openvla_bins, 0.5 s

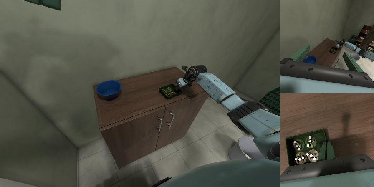R 271 -40 760, -20 39 90, 90 -29 33, 3. L -186 -177 185, 56 -27 78, 77 52 -38, 110. Camera 1296, 0 -75 -66

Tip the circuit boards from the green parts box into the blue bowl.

121 114 117 128 127 127 0 128 128 128 128 128 128 255
